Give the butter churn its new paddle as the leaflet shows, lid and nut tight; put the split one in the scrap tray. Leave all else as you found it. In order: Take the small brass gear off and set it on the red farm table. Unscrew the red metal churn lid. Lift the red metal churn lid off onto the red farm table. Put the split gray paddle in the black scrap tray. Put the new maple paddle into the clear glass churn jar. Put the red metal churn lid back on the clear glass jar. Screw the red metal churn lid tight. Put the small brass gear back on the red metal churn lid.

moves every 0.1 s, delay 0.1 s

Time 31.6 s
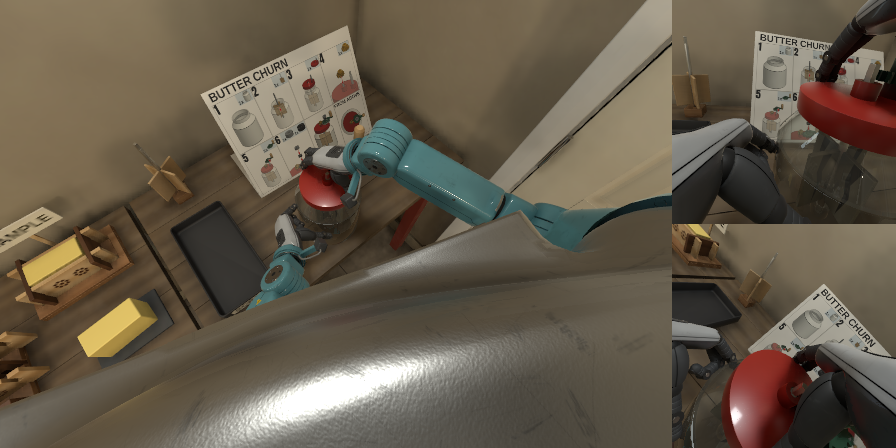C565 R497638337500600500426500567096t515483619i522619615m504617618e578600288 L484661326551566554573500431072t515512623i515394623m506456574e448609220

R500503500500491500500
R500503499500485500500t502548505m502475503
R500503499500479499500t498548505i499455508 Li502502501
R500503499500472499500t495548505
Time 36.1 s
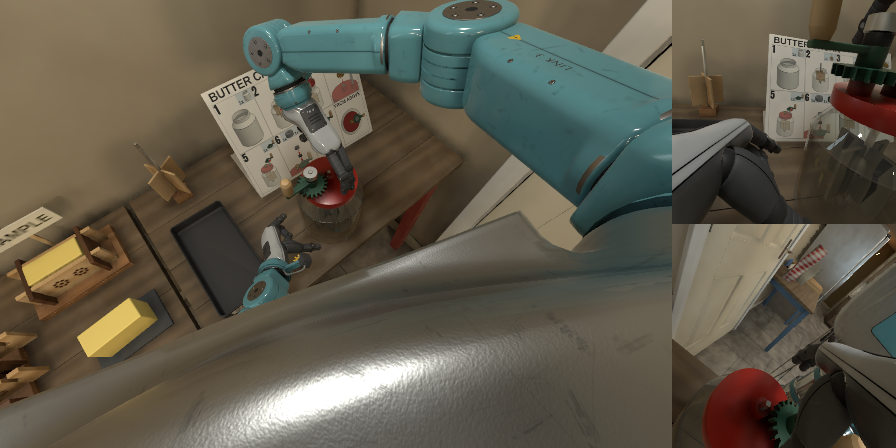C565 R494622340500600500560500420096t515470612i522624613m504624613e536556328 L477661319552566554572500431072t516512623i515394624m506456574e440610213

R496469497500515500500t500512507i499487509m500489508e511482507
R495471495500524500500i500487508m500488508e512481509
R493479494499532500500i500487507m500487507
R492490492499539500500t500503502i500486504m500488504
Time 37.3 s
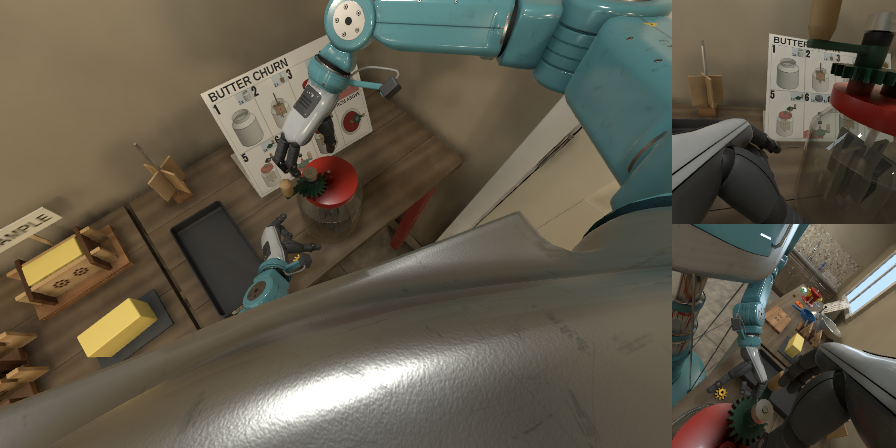C565 R488609333501600500417501445064t515502625i521581625m505582625e572553329 L477661319552566554572500431072t516512623i515394624m506456574e440610213

R505500500500544501500t500509500i500496500m500496500
R507500501500545500500t500511500e525507488
R508500502499546500500t500511500i500498500e519516487
R510501505500547501500t500504500i500495500m500497500e513518488
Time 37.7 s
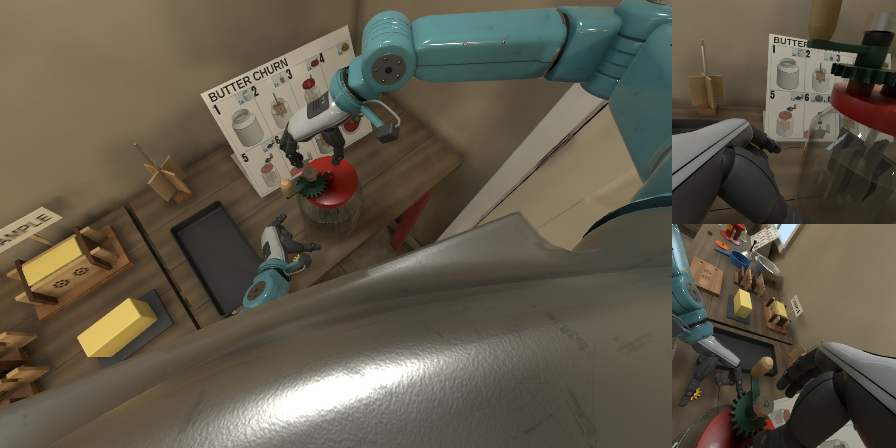C565 R491609333501600500400501508050t515512625i521576625m505577625e585552325 L477661319552566554572500431072t516512623i515394624m506456574e440610213

R510500507501546501500t501520496i500485497m500492498e505515492
R509499507500542501500t500502500i500501500m499500500
R508501506500536500500
R506509505500527500500m500505501
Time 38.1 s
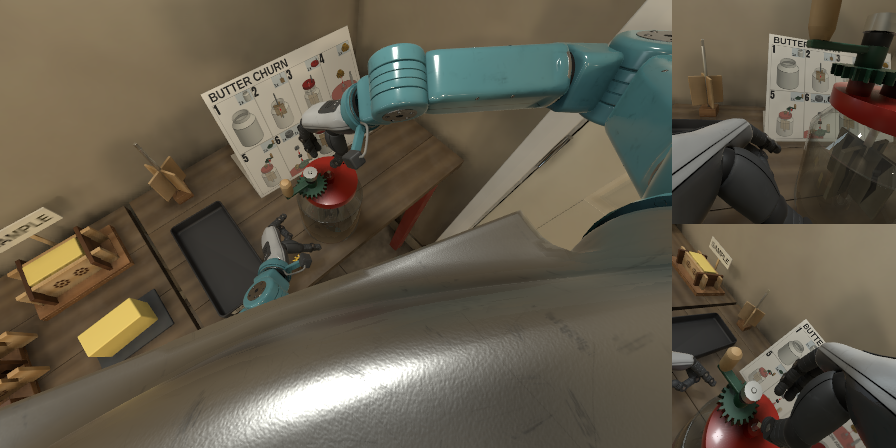C565 R495609335499600500425500566034t515523624i521570625m504573625e588559322 L477661319552566554572500431072t516512623i515394624m506456574e440610213

R504517504500520500500
R502519504498513502500
R499516504497508504500
R497510504497505505500
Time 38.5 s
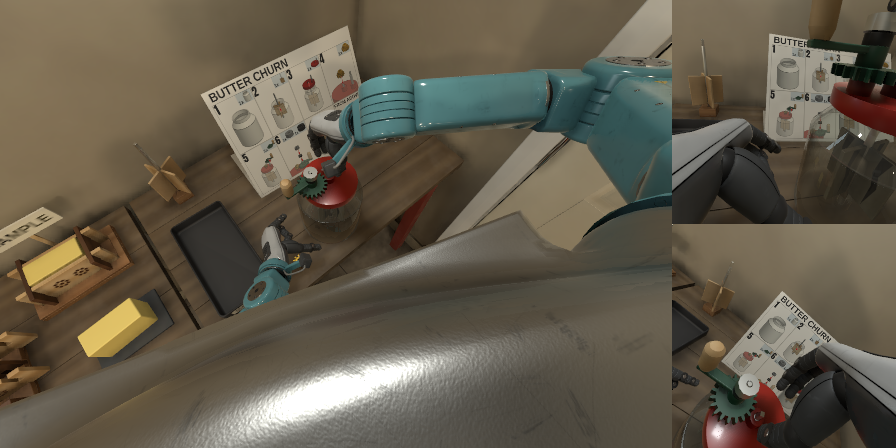C565 R496616337497600498445500584044t515517625i521576625m504577625e585565320 L477661319552566554572500431072t516512623i515394624m506456574e440610213

R497505503498503504500
R498502502499502502500
hold
hold
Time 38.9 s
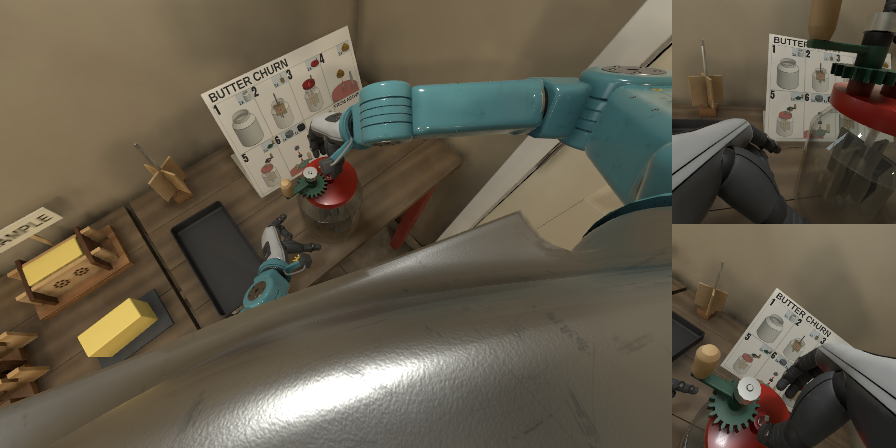C565 R495618338492600496449500586044t515517625i521576625m504577625e585567319 L477661319552566554572500431072t516512623i515394624m506456574e440610213

hold
R502507501
R503516502
R503523501
R501524501e499506497
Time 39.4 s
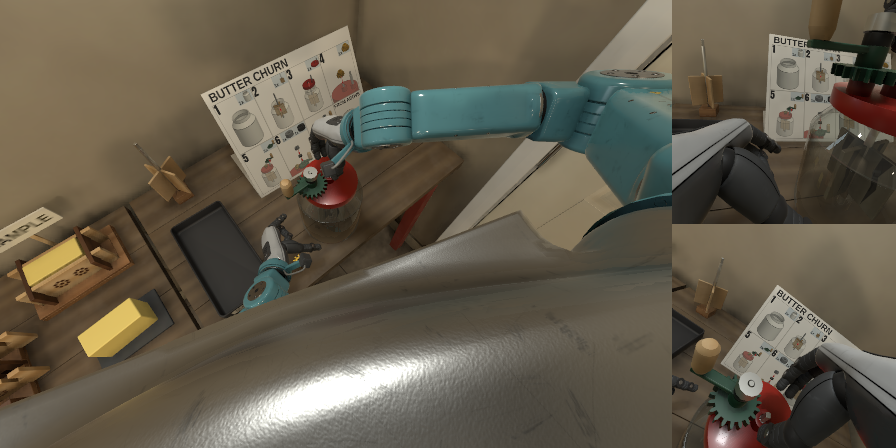C565 R496621338492600496449500586044t515517625i521576625m504577625e586568318 L477661319552566554572500431072t516512623i515394624m506456574e440610213

R500521500
R500516501
R500509500
hold
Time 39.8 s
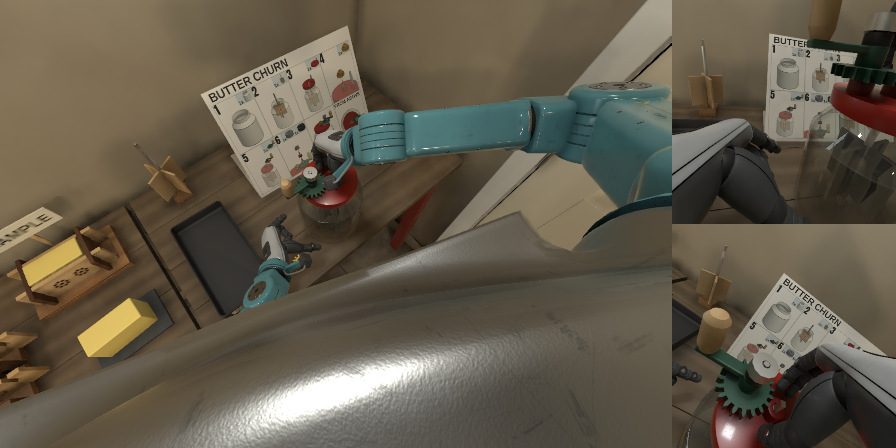C565 R496630339492600496449500586044t515517625i521576625m504577625e585571317 L477661319552566554572500431072t516512623i515394624m506456574e440610213

hold
Rt500504500i500497500m500497500
R501501500t500507500i500495500m500495500
Ri500495500
R500500500t500505500i500495500m500495500
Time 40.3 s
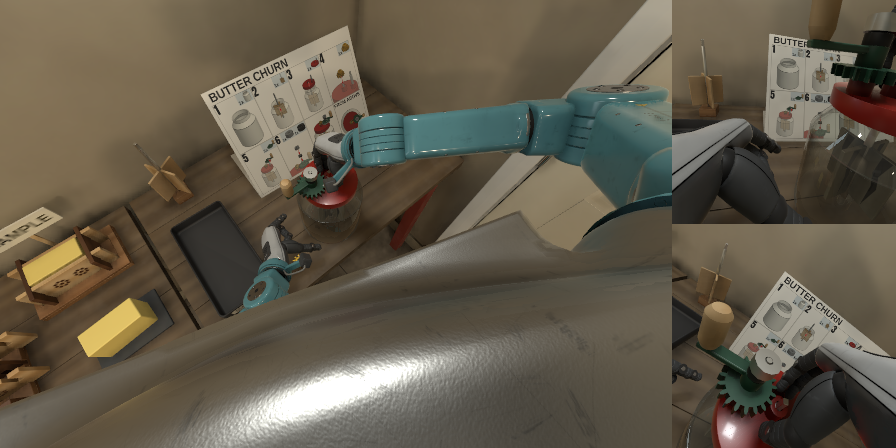C565 R496631339492600496449500586037t515522625i521573625m504573625e585571316 L477661319552566554572500431072t516512623i515394624m506456574e440610213

Rt500505500i500495500m500495500
Rt500505500i500495500m500495500
Rt500505500i500495500m500495500
Rt500505500i500495500m500495500
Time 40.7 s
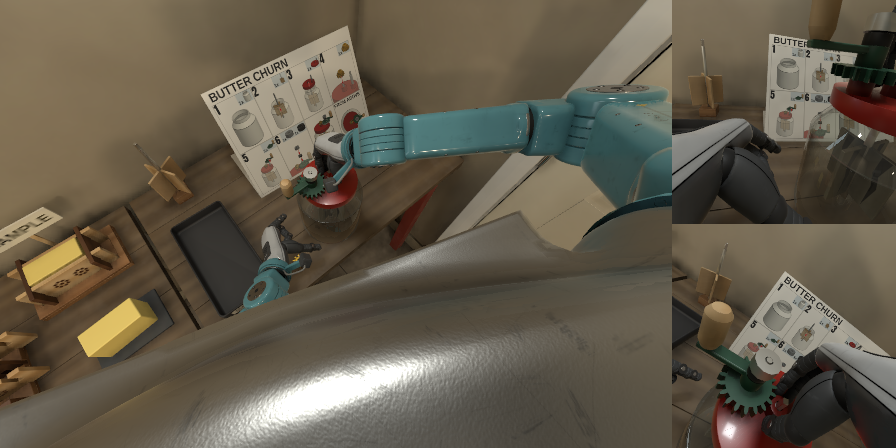C565 R496631339492600496449500586025t515528625i521567625m504567625e585571316 L477661319552566554572500431072t516512623i515394624m506456574e440610213

Rt500505500i500495500m500495500
Rt500500499i500495500m500495500
Ri500499500m500495500
Rt500509498i500495499m500498499
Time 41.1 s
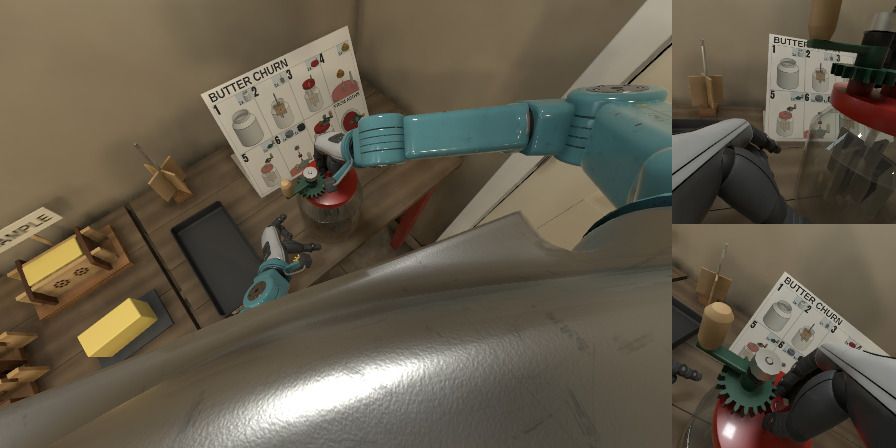C565 R496631339492600496449500586019t515529625i521563626m504563626e585571316 L477661319552566554572500431072t516512623i515394624m506456574e440610213

Rt502522494i500489496m500496498
Rt502526492i499486495m500495497
Ri499486495m500494497
Ri499484494m500492496
R500500501500498499500t502524491
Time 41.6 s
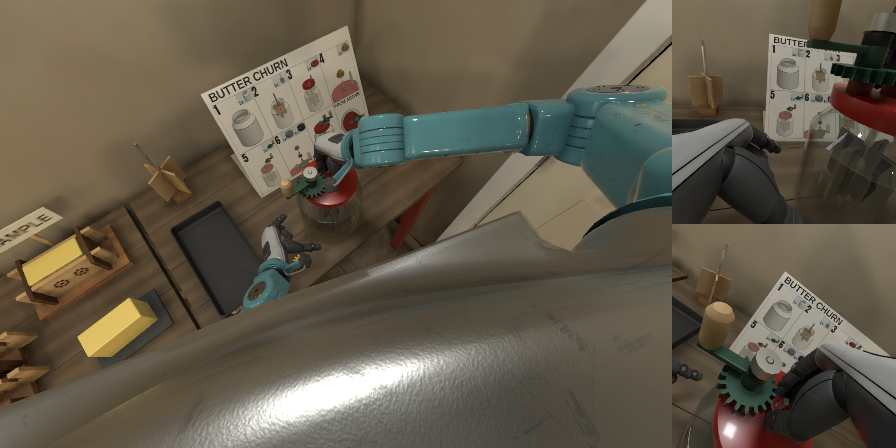C565 R496631338492600496449500586015t515532624i521562626m504562625e585571317 L477661319552566554572500431072t516512623i515394624m506456574e440610213

R500500501500493499500t502525491
R500500501500487500500t502525490i499484494m501493497
R500500500500478501500t502528489i498482493m501492497
R500500500500470500500t502531487i498480492m501491497
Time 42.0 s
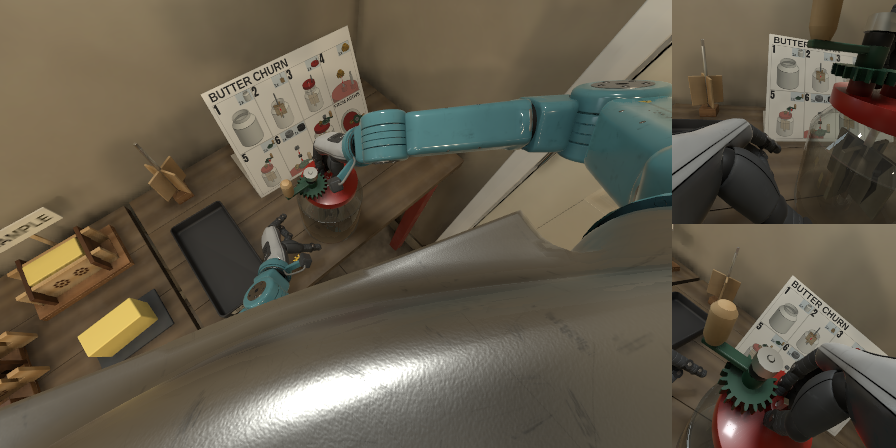C565 R496631339493600495441500581015t516532625i522562625m504561625e586570317 L477661319552566554572500431072t516512623i515394624m506456574e440610213

R500500499500465500500
R500500499499463500500m501491496e497471515
R501500499499464500500
R501500500500466500500
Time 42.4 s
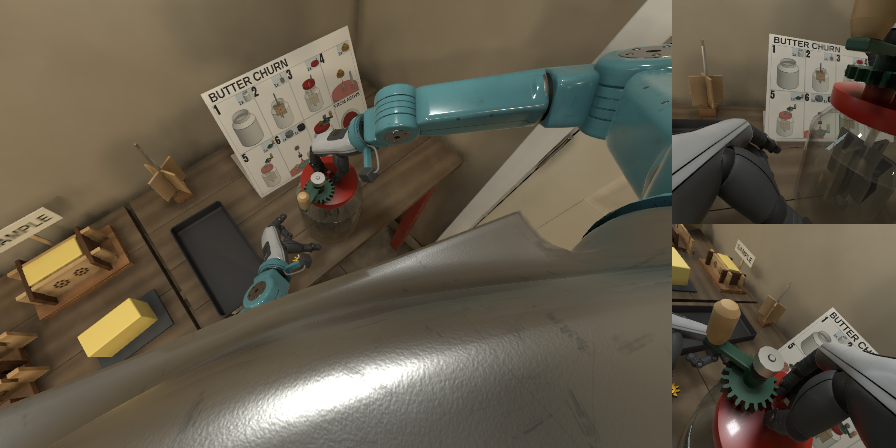C565 R496631338497600492410500543015t516532624i520562625m504562625e588560321 L477661319551566554573500431072t516512623i515394624m506456574e440610213

R501500500500466500500
R501500500500464500500
R500500500500462500500
R500500499500459500500
